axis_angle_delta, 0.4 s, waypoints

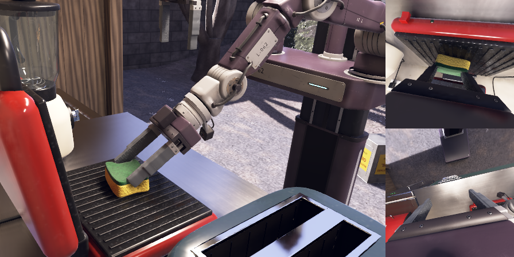R 434 -179 286, 0 0 -100, 0 100 0, 110. L 716 46 88, 77 -16 -61, 21 98 0, 69. Camera 1029 579 428, -61 -69 -38, -76 64 7

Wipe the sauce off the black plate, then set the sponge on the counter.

right position: -0.1 -0.3 0.0; rotation: 0.59 -0.69 -0.42 0.1
left position: 0.1 5.4 -0.3; rotation: 0.05 0.09 0.99 4.5; gripper: 6.7
